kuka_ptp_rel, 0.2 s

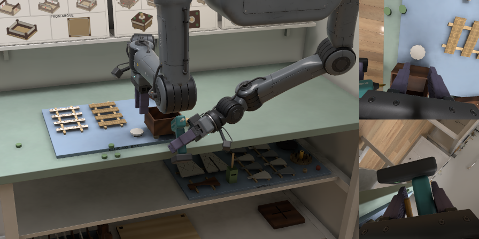R joints 10 17 -76 79 -26 5 44, 157 171 838, -14 91 -39, -77 15 62, 51. L joints -13 -1 0 109 -20 -97 -71, 348 217 887, -1 2 -100, 100 0 -1, 39. Torso joints 665. Base. Camera -1166 676 1630, 83 -33 -44, -35 -94 4

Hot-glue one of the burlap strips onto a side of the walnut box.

R: PTP_REL {A1 1.23, A2 -5.87, A3 -0.40, A4 -6.97, A5 0.12, A6 0.79, A7 -0.59}
R: GRIP(48.5)
L: PTP_REL {A1 5.18, A2 -0.20, A3 6.29, A4 -6.80, A5 -0.96, A6 2.24, A7 -5.21}
